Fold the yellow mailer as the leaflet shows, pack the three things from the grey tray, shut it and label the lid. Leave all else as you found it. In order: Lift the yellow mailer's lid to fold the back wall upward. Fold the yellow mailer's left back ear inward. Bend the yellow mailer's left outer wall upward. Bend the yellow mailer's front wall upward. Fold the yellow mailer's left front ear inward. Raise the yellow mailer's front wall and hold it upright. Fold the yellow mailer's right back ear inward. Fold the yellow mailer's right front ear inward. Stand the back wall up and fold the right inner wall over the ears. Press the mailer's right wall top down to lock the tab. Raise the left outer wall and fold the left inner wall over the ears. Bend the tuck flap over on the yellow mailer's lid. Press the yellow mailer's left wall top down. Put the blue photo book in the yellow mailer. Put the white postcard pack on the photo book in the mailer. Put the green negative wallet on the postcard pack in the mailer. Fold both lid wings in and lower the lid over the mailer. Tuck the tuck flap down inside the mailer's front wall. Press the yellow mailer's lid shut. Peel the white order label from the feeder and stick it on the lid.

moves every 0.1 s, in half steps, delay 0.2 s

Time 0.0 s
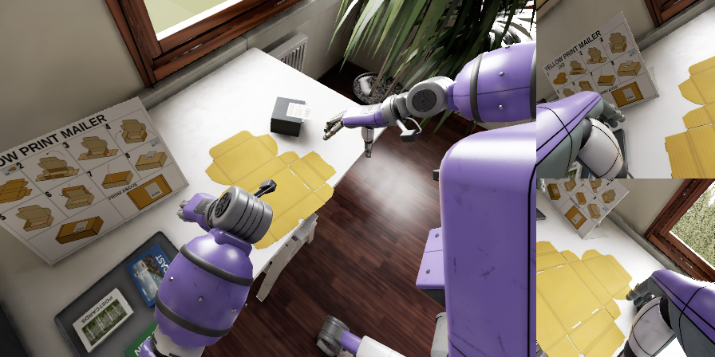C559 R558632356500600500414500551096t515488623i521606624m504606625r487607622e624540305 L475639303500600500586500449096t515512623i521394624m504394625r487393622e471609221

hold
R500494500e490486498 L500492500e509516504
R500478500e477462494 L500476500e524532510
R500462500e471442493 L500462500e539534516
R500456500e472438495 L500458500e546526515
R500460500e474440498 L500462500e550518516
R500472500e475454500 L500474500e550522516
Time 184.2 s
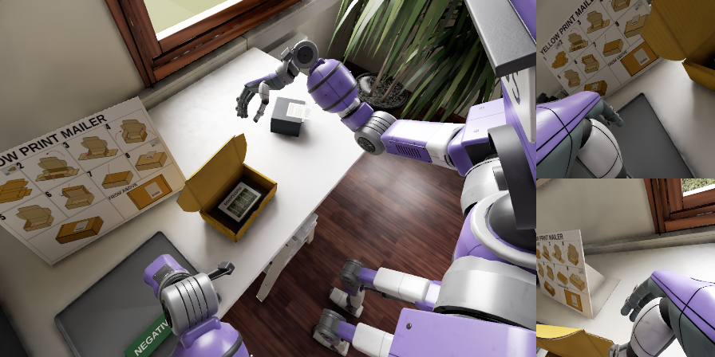C559 R492635384469562428419522554042t515519624i521575625m504575625r487575621e582634368 L451660270492600494577502436063t515507624i515400625m506456574r490460566e509631194

L453514410508504490500
L460522423509504492500
L476516452505504495500
L491506484
hold
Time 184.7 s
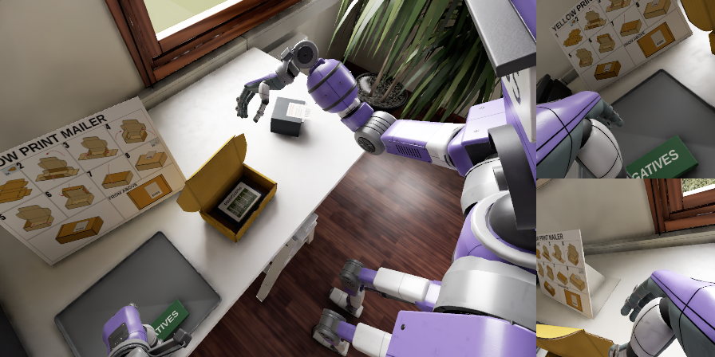C559 R492635384469562428419522554042t515519624i521575625m504575625r487575621e582634368 L441663250500600500574500433063t515507624i515400625m506456574r490460566e512621182

L500502502
Lt500496500i500503500
L502510500t500491500i500509500
L502516500t500488500i500512500
L502522500t500497500i500501500
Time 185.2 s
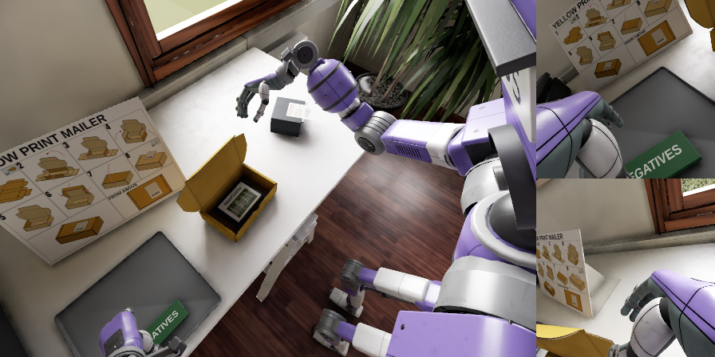C559 R492635384469563428419522554042t515519624i521575625m504575625r487575621e582634368 L441664250500600500574500433057t515502624i515405625m506456574r490460566e512622182

L500522500t500492500i500506500m500500499r500500499
L500520500t500497500i500503500m500500501r500500501
L502520500t500496500m500500501r500500501
L502520500t500496500i500504500m501500500
L502522500t501488500i501511500m500500497r500500497
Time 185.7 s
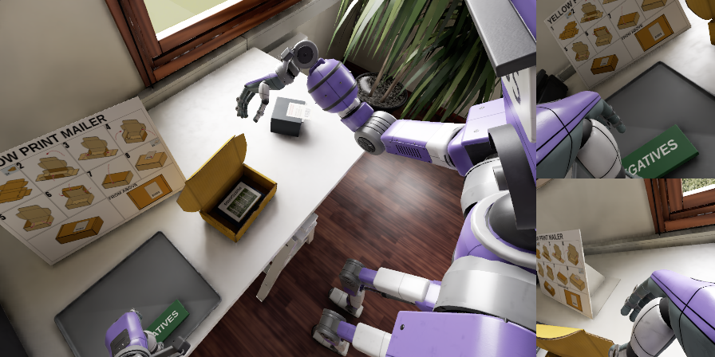C559 R492635384469563428419522554042t515519624i521575625m504575625r487575621e582634368 L441669249500600500574500433043t515493624i515413625m506457575r490460566e513624183

L500524500t500498500i500502500m500500499r500500499
L500528498t500503500i500497500m500500501
L500534498r500500502
L502538500500502500500m500500501r500500501
L500524500
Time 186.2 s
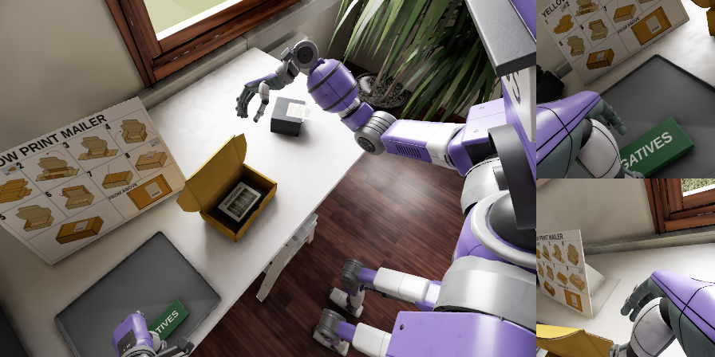C559 R492635384469563428419522554042t515519624i521575625m504575625r487575621e582634368 L441676249500600500574500433039t515490625i515415626m507456574r490460565e515627184

L500510500t500501500
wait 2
Lt500498500i500502500
Lt500496500i500504500
Lt500496500i500504500
Lt500496500i500505500
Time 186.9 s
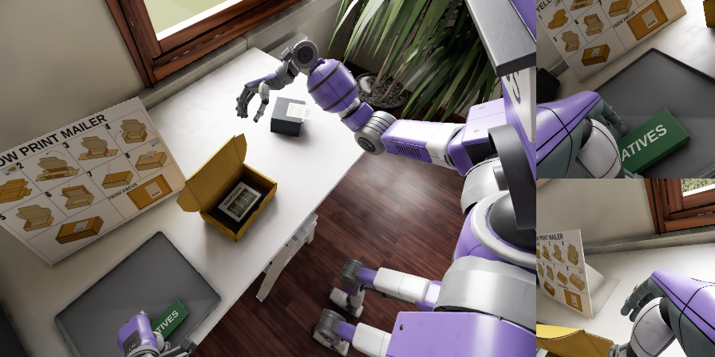C559 R492635384469562428419522554042t515519624i521575625m504575625r487575621e582634368 L441679249500600500574500432039t515490625i515416626m506457574r490460566e515628184

Lt500497500i500505500
Lt500497500i500505500
Lt500497500i500505500
Lt500496500i500506500
Lt500497500i500504500
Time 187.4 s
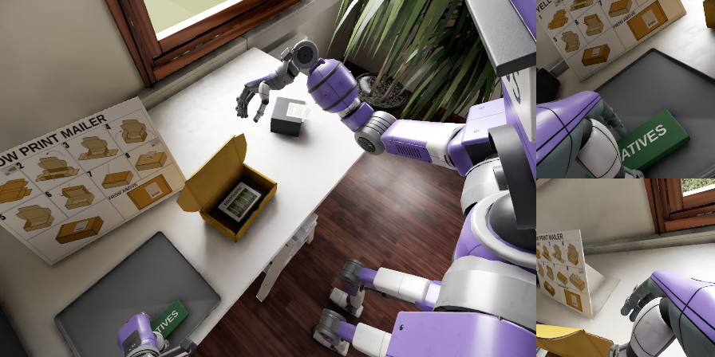C559 R492635384469562428419522554042t515519624i521575625m504575625r487575621e582634368 L441679249500600500574500432031t515486625i515423626m506457574r490460566e515628184

Lt500490498i501511498m500500498r500500498
Lt501482497i502518496m500500497r500500497
Lt501480496i502520495m500500497r500500497
Lt502478496i503521495m500500497r500500497
Lm500500497r500500497
Lm500500497r500500497
Lm500500497r500500497
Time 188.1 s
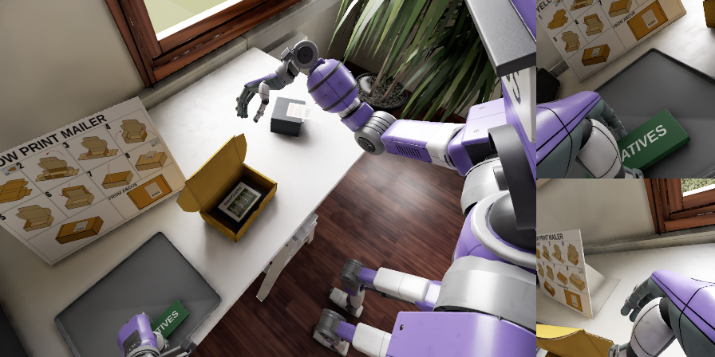C559 R492635384469562428419522554042t515519624i521575625m504575625r487575621e582634368 L441679249500600500574500432029t515485624i515425625m506456570r490460561e515628184

hold
Lm500500497r500499497
hold
Lm500500497
L500496500m500499498r500499499
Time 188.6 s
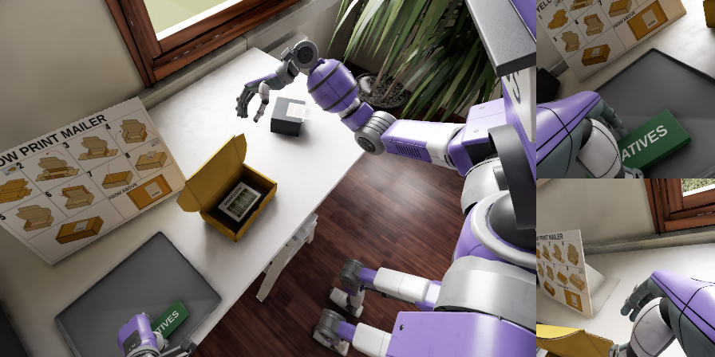C559 R492635384469562428419522554042t515519624i521575625m504575625r487575621e582634368 L441679249500600500574500432029t515485624i516425625m506456565r490459557e515628184

L500480500
L501460504
L510434520500498500500
L521418543500496500500
L532426567500496502500
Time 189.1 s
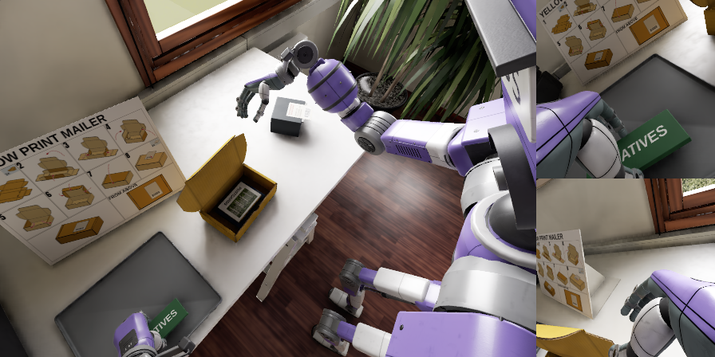C559 R492635384469563428419522554042t515519624i521575625m504575625r487575621e582634368 L442671251500600500574500433029t515485624i516425625m506455563r490458556e514625183

L542448583500496502500
L548476592502494502500
L549492598502494502500
L552500604502496502500
L550500602502496502500
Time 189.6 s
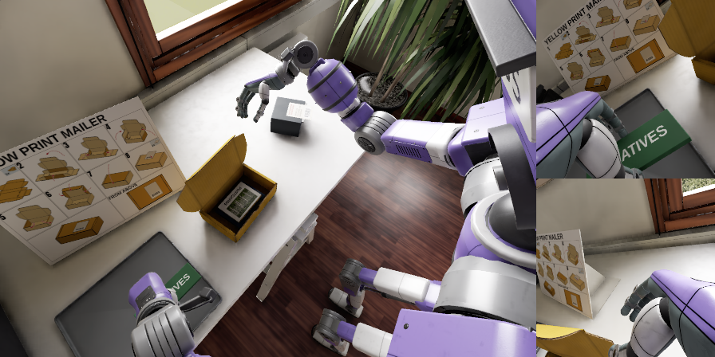C559 R492635384469563428419522554042t515519624i521575625m504575625r487575621e582634368 L453660273498600501577502436029t515485624i516425625m506455563r490458556e509631194

L551502602502496502500
L551500602502496502500
L551500598500494502500
L551502598500496502500
L549504592502496502500
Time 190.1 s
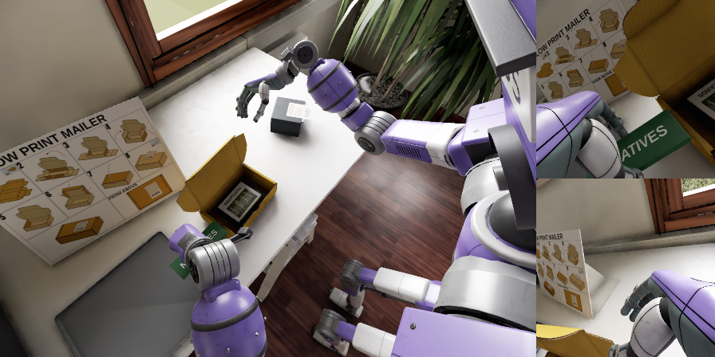C559 R492635384469563428419522554042t515519624i521575625m504575625r487575621e582634368 L466660300496600502580504440029t515485624i516425625m506455563r490458556e507641216

L551504592502498502500t503478496i501520496m500499499r500499500
L551504590502498502500
L551504590500498502500
L551506588500498502500
L548504584500498502500e518498578
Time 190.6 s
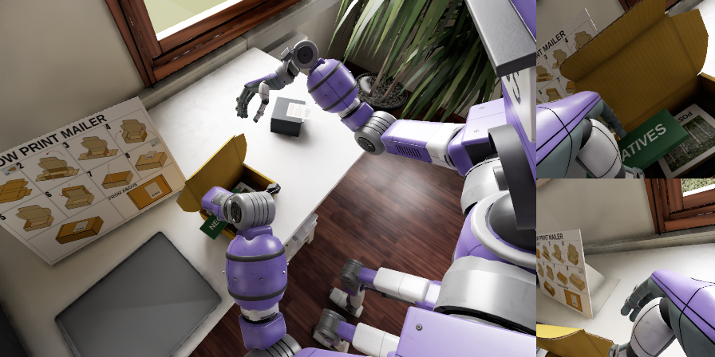C559 R492635384469563428419522554042t515519624i521575625m504575625r487575621e582634368 L480661324495600503581506442029t517484624i514425625m506454562r490457556e511645239

L531502553e510496547
L512500520
L500502500502500500500
hold
Lt500479496i503521495
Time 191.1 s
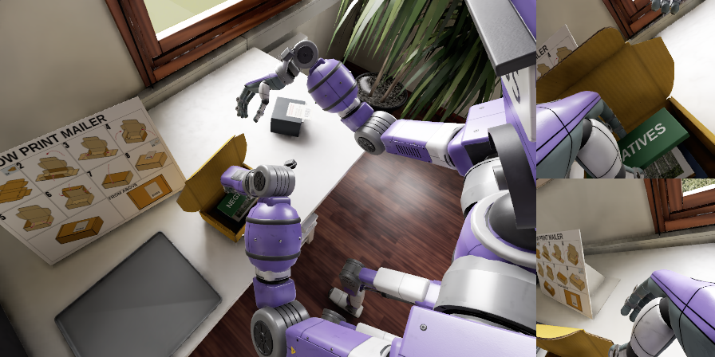C559 R492635384469563428419522554042t515519624i521575625m504575625r487575621e582634368 L486661335494600504582507443029t517484624i514425625m506454562r490457556e513645250

L500504500
L496522501
L492540502498498498500
L494548499497498496500
L496546501497500495500
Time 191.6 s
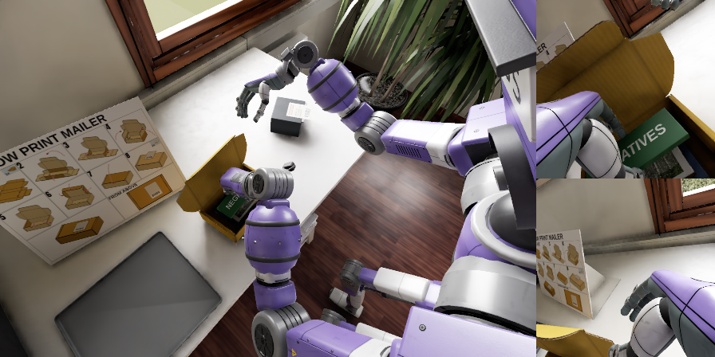C559 R492635384469563428419522554042t515519624i521575625m504575625r487575621e582634368 L485666335494600503582506443029t516484624i514425625m506454562r490457556e514646249

L498540500497500495500
L500528500497500496500
L500514500t499479496
hold
hold
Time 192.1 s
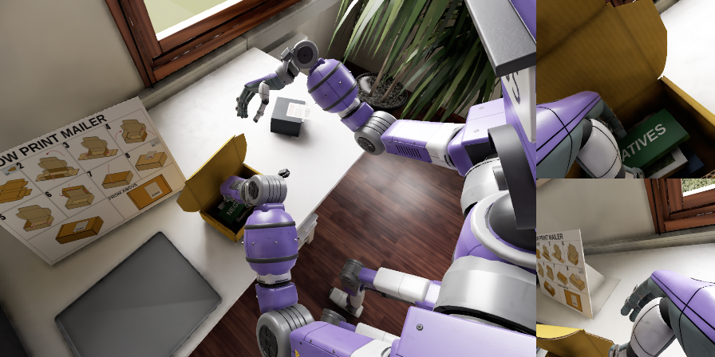C559 R492635384469563428419522554042t515519624i521575625m504575625r487575621e582634368 L485674335498600501582502443029t516484624i514425625m506454562r490457556e516647249

L500500500
hold
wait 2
Rt500498500i500502500m500502500r500502500 Lt500482497i503518496
Rt500493500i500507500m500508500r500508500 Lt500492499i501508499
Rt500487500i500512500m500513500r500513500 Lt500501500i499500500
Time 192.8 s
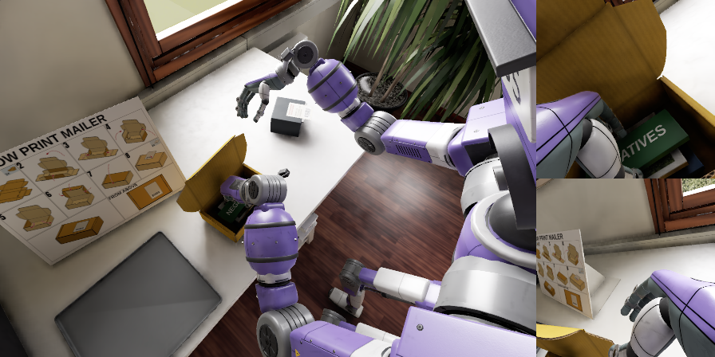C559 R492635384469562428419522554042t515518624i521576625m504575625r487576621e582634368 L485674336498600501582502443029t515484624i514425625m506454562r490457556e516647249

Rt500484500i500516500m501516500r500516500 Lt500501500i499499500
Rt500482500i500514500m501517500r500517500 Lt500502500i500499500
Rt500483499i500516499m500517500r500516500 Lt500502500i500498500
Rt500487498i500512499m500513500r500509500 Lt500504500i500496500m500500501
Rt500493499r500507500 Lt500505500i501495500m500501505r500502505
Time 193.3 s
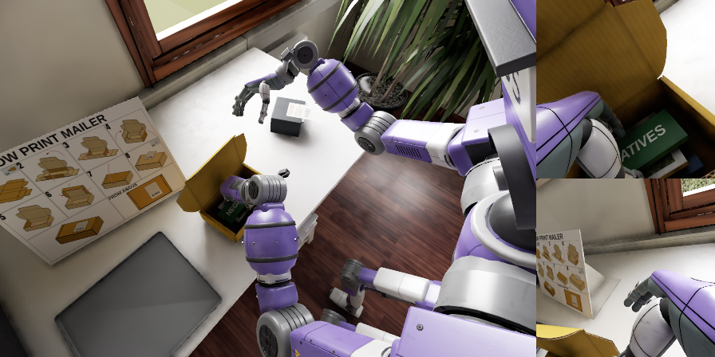C559 R492635384469562428419522554089t515495624i521598625m504599625r487600622e582634368 L485674336498600501582502443033t515487624i514422625m506454562r490457556e516647249

Ri500503500 Lm500502507r500501505
Lt500503500m500502507r500501505
Lt501500500m500500506r500501505
Lt500498500m500500504r500501505
L500498500m500500503
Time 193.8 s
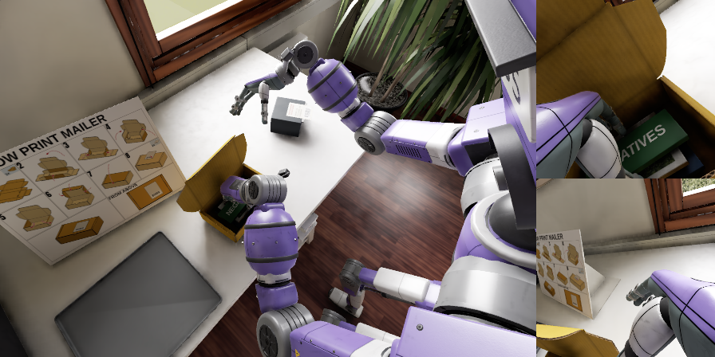C559 R492635384469562428419522554096t515487623i521604625m504606625r487607622e582634368 L485674336498600501582502443039t515491624i515418625m506457571r490459562e516647249

L502478500502500502500t500498500
L502450498505500505500
L497432484507500505500e477486488
L491426465510500498500e468482472
L477440439514500489500e472490442
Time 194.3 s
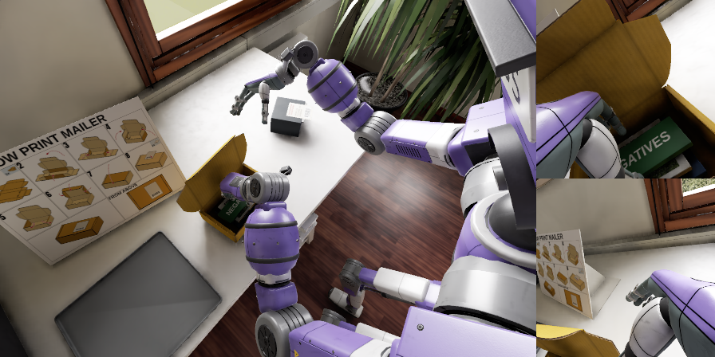C559 R492635384469562428419522554096t515488623i521604625m504606625r487607622e582634368 L485665334495600504582506444037t515489624i515417625m506457574r490459566e514646248

L462456414519500482500
L455468401520502478500
L454470397522502477500
L455472401522502477500
L456472403520500478500
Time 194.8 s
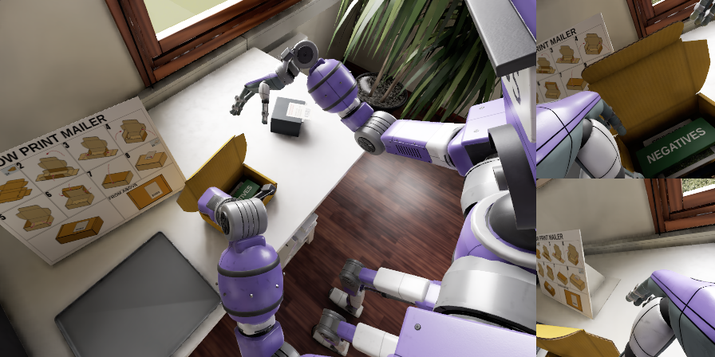C559 R492635384469562428419522554096t515488623i521604625m504606625r487607622e582634368 L477653313511597521583503444037t515489624i515417625m506457574r490459566e510644226

L469480431515500485500
L488492472
hold
hold
hold
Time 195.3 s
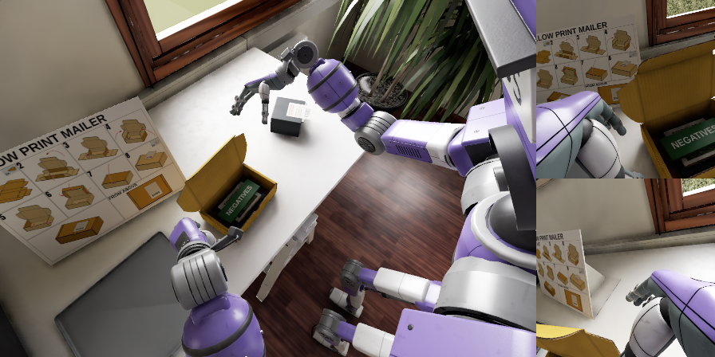C559 R492635384469562428419522554096t515488623i521604625m504606625r487607622e582634368 L471649300521593531582500443037t515489624i515417625m506457574r490459566e511642213

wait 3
Lt500503501i501495501m499500507r500501502
Lt500511501i503488501m498492527r499501518
Lt500518499i505481499m498466545r498485543
Lt500519498i505483498m498445541r498453552
Lm499452521r498440535
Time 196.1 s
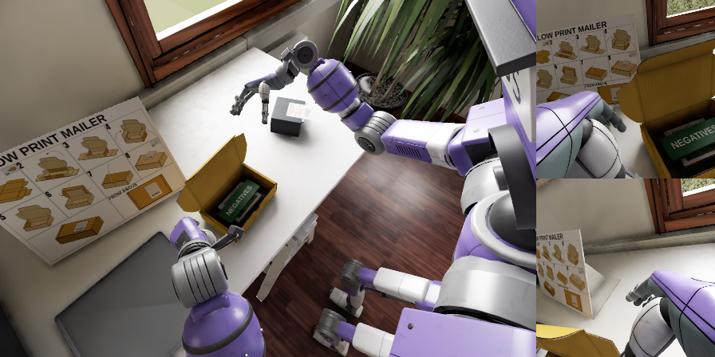C559 R492635384469563428419522554096t515488623i521604625m504606625r487607622e582634368 L471649300521593531582500443059t515500625i517405626m504448604r489460588e511642213

Lm501470504r499455511
Lm500486500r500477499
Lr500489498
hold
hold
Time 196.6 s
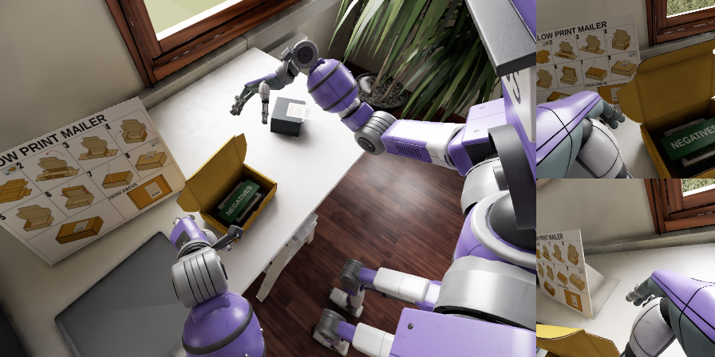C559 R492635384469563428419522554096t515488623i521604625m504606625r487607622e582634368 L471649300521593531582500443096t515512623i521395624m504394626r487396622e510642213

hold
Lr500499500
hold
R500502498t500510502i500495501m500495500r500495500 L487490498505500493500t500491501i500508501m500505499r500505500
R497506495i500495501 L469476498512498481500
R494508491t500508501m500495500r500495500 L454466497519494472500t500492501i500507501m500504500
R494508491t500504500i501502499m500495500r500495500 L450464496520494469500t500494500i500505500m500506500r500504500
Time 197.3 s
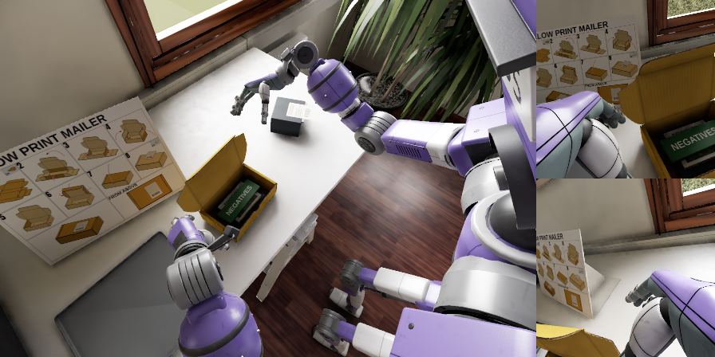C559 R492635384469562428419522554089t515495625i520597627m504602625r487603622e582634368 L468646300527590535583497444090t515505624i521402625m504398625r487398622e509641214

R496508491502500502500t500503499i501504498m500495500r500495500 L448462496520496469500t500494500i500505500r500505500
R496508489t500503500i500506498m500495500r500495500 L451462498521496471500t500495500m500505500
R496508489500502502500t500504500i500509498m500495500r500495500 L450466504519494472500t500494500i500504500m500505500r500505500
R494508491t500505500m500495500r500495500 L444470514519494474500t500494500i500504500m500505500r500505500
R494510491m500495500r500495500 L441480530514496481500t500495500i500504500m500505500r500505500
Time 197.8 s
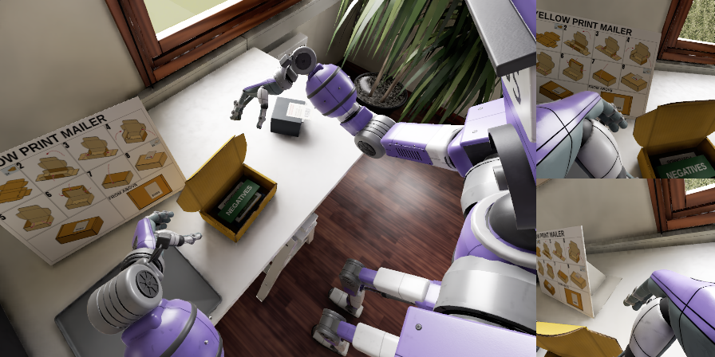C559 R490638381468563429419521555080t515501625i521597627m504595625r487595622e582636366 L456636300548572551583484446075t515497624i521408625m504405625r487404622e502636220

R496510491t500504500m500495500r500495500 L446496548506498491500t500495500i501504500m500505500r500505500
R496508491500500502500t500504500m500495500r500495500 L463512557t500496500i501504500m500505500r500505500
R496508491t500504500m500495500r500495500 L483524557t500496500i500505500m500505500r500505500
R496508491t500504500m500495500r500495500 L504532548t500496500i500505500m500505500r500505500
R496508491t500504500m500495500r500495500 L517532535t500496500i500505500m500505500r500505500
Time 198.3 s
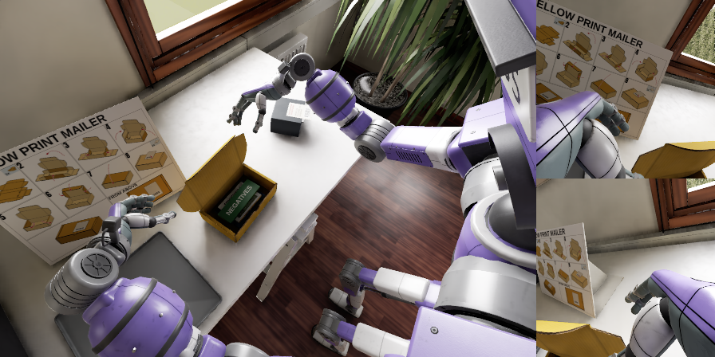C559 R489640379467563429419520555071t515508624i521602626m504587625r487587622e582638364 L444636312553563556581479446060t515489624i521415625m504413625r488412622e496630233

R496508489t500504500m500495500r500495500 L522528526t500496500i500505500m500505500r500505500
R496508489t500504500m500495500r500495500 L520522520t500497500i500505500m500505500r500505500
R494508491t500503500m500495500r500495500 L518520517t500497500i500505500m500505500r500505500
R494508493t500503500m500495500r500495500 L515518515t500497500i500505500m500505500r500505500
R496510491t500503500m500495500r500495500 L513516516t500497500i500505500m500505500r500505500
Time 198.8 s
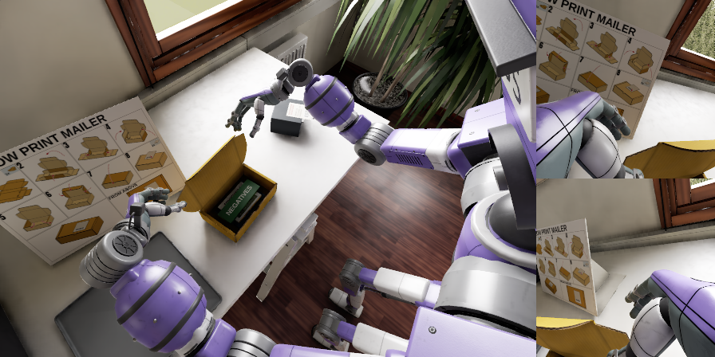C559 R488642376467563429419520555062t515514624i521602626m504579625r487579622e582639362 L449642319553563557582480446047t515484624i521423625m504421625r488420622e499634236

R496510491t500503500m500495500r500495500 L513518516t500496500i500505500m500505500r500505500
R496510491t500503500m500495500r500495500 L511514512t500496500i500505500m500505500r500505500
R496508491t500503500m500495500r500495500 L505506505t500496500i500505500m500505500r500505500
R496508489t500503500m500495500r500495500 Lt500496500i500505500m500505500r500505500
R496508489t500503500m500495500r500495500 Lt500496500i500506500m500505500r500505500
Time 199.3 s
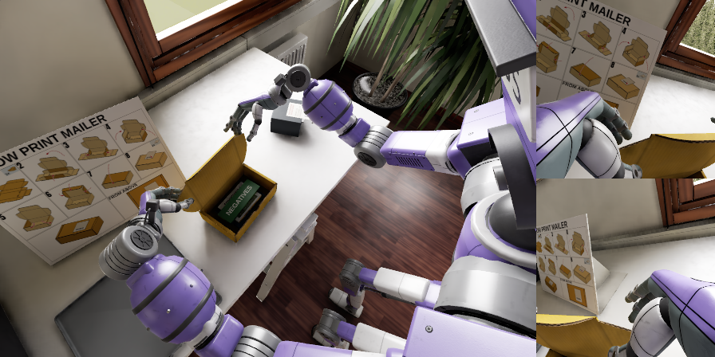C559 R487644374467563429419520555054t515518624i521602626m504571625r487571622e582641361 L452646322553563557582480446033t515478624i521431626m504429625r488428622e501636237

R496506493t500503500m500495500r500495500 Lt500496500i500506500m500505500r500505500
Rt500503500m500495500r500495500 Lt500496500i500506500m500505500r500505500
Rt500503500m500495500r500495500 Lt500496500i500506500m500505500r500505500
Rt500503500m500495500r500495500 Lt500495500i500506500m500505500r500505500
Rt500504500m500495500r500495500 Lt500495500i500506500m500505500r500505500
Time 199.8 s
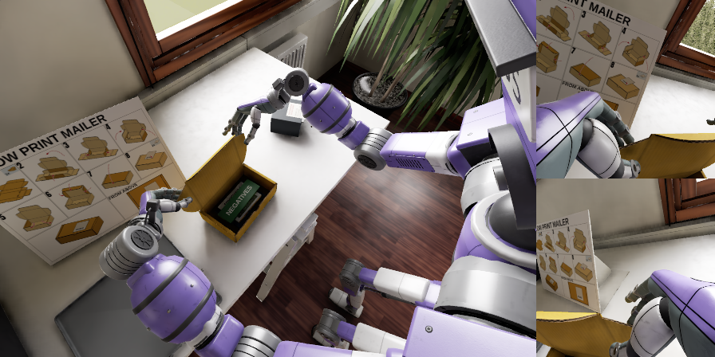C559 R486646372467563429419520555045t515522624i521602625m504563625r487563622e582641360 L452646322553563557582480446019t515473624i521440626m504437625r488436622e501636237

Rt500504500m500495500r500495500 Lt500495500i500506500m500505500r500505500
Rt500504500m500495500r500495500 Lt500495500i500506500m500505500r500505500
Rt500504500m499495500r500495500 Lt500495500m500505500r500505500
Rt500504500m499495500r500495500 Lt500495500i500502499m500505500r500505500
Rt500504500m500495500r500496500 Lt500495500m500505500r500505500
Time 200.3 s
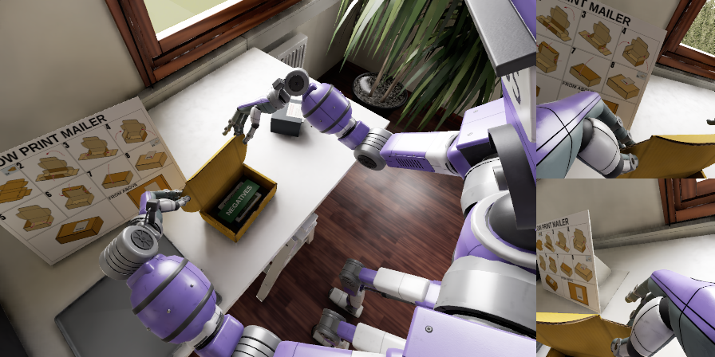C559 R486646372467563429419520555036t515528625i521602625m504555626r487555622e582641360 L452646322553563557582480446004t515465625i521448626m504445625r488444622e501636237

Rt500504500 Lt500492498i499507498m500501499r500508500
Rt500504500m500499500 Lt501485494i499512496m500502498
Rt500504500 Lt502478490i498516493m501505496r501504498
Rt500504500 Lm501504497r501505497
Rt500504500 Lt502476490i496515493m500504498
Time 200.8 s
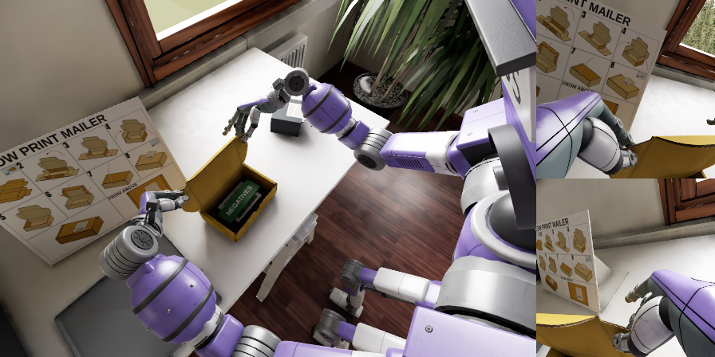C559 R486646372467563429419520555028t515534625i521602625m504552626r487551622e582641360 L452646322553564556582480446000t516463624i523450625m504449624r487451623e501636237

Rt500503499i500499500m500498499r500513500 Lm500503500r500503499
Rt501511496i500495502m501495498r500520500
Rt502519492i500491502m501493496
Rt502520492i500491502m501492496 Li495515493r501504498
Ri500493501m501490495
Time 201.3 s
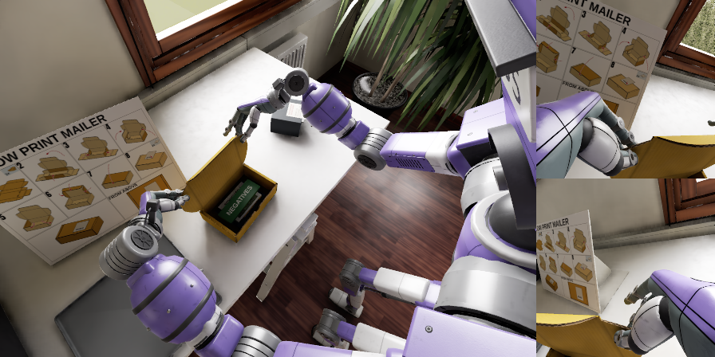C559 R486646372467563429419520555020t516539623i521596627m504552626r487569622e582641360 L452646322553564556582480446000t516463624i524451625m505450624r487451622e501636237

R500500500t501515494m501488495
Rm500488494
Rt498503500i501504499m499497498r500494500
Rt500512496i501492500r499491498
Rt501513496i502490501m500498498r499491497
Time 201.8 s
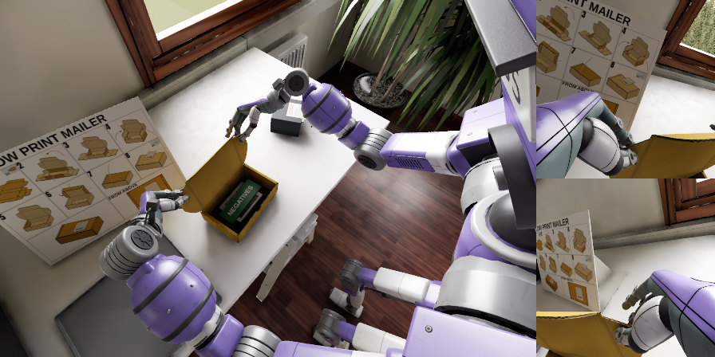C559 R486646372467563429419520555016t515540623i521589628m504553626r487570622e582641360 L452646322553563557582480446000t516463624i522450626m505450624r487451622e501636237

Rt501512496i502490501r500491497
Rt501509497i501490500m500495497r501491497
Ri500490499r501492497
Rt501509497i499490499r501492497
Ri499490499r501492496
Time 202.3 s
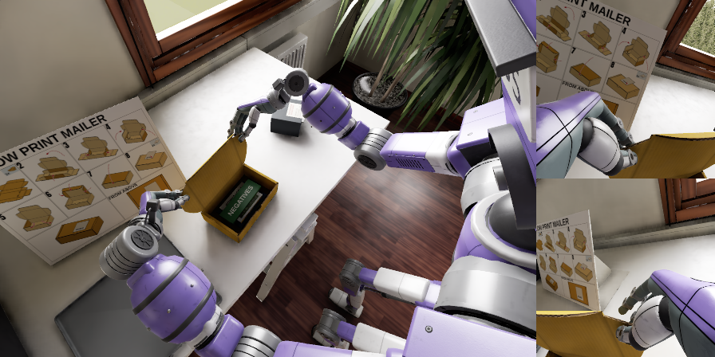C559 R486646372467563429419520555007t515543623i523573628m503556626r487556618e582641360 L452646322553563557582480446000t516463624i522450626m505450624r487452622e501636237

Ri499490498m500496497r502492496
hold
hold
hold
Rt499497501i499494500m501500501r499510505
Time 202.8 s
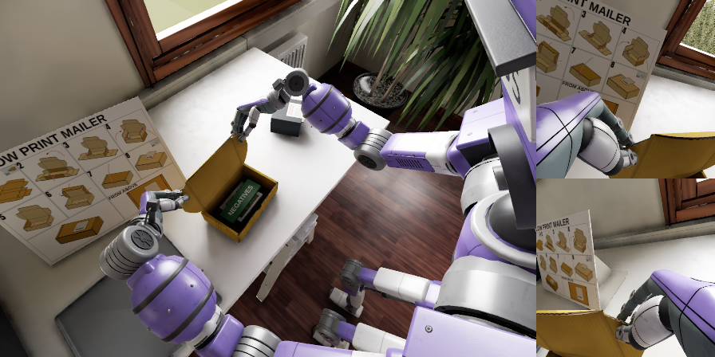C559 R486646372467563429419520555001t516542624i522561626m503555625r489552616e582641360 L452646322553563557582480446000t516463624i522450626m505450624r487452622e501636237

Ri499493500
Ri499492499m501500500
Rt500505499i500496499m501498499 L500500500
Rt501515495i500494497m500495498r500499500
Rt503523490i499490495m500493497 Lm500504498r501504498
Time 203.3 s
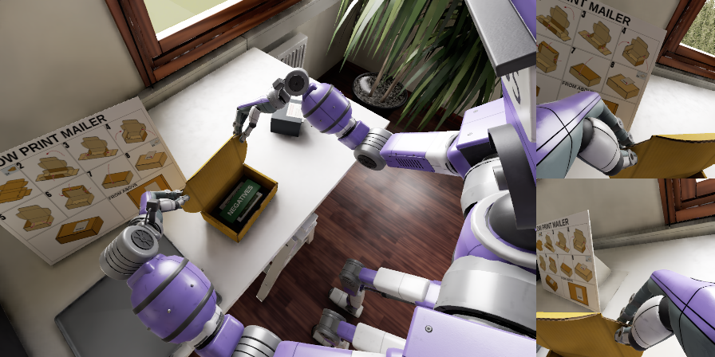C559 R486646372467563429419520555001t515539625i521555626m504555625r488562621e582641360 L452646322553563557582480446000t516463624i522450626m505450624r487451622e501637237

Rt503523490i499488495r500498499
Ri499487494m501492496r500498499
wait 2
R504500497504514499500i499487495 L505500497498486502500
R509500492506528499500 L513500493497470505500
R512500487506536499500 L517500492497464507500
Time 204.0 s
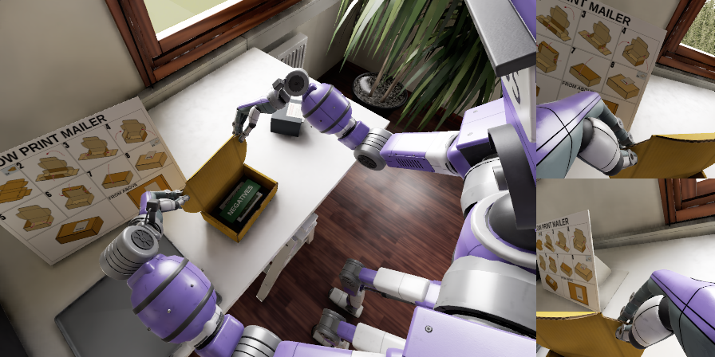C559 R486646372465564431421519559000t515543624i521555625m504555625r488559620e583642359 L452646322550564558584480450000t516463624i522450626m504450624r487451622e502638236

R512500487506536501500 L517500494497464507500
R510502488508536500500 L516502497497464505500
R510502488508536498500 L518502496497464505500
R509502486506536499500 L518502496497464505500
R509504486506534499500 L518504498497464505500
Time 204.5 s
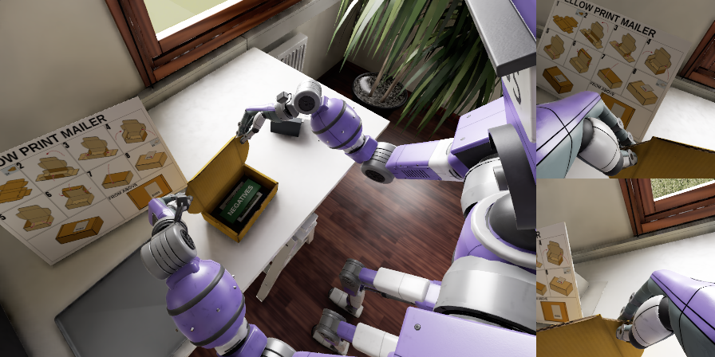C559 R488645370445568451445514582000t515543624i521555625m504556626r488560621e589650351 L455646320525568569597485480000t515463624i522451625m504450624r487450622e511646232

R507504486506536499500i499488495m500489495e504516471 L516504499497464507500
R507504486506536499500e508512480 L518506498497464507500
R509506482505534505500e510516471 L521508502501464506500
R509508476506534509500e515518464 L525508503506466507500e541522510
R508510472505534513500e518518468 L529510504510466510500e536520499
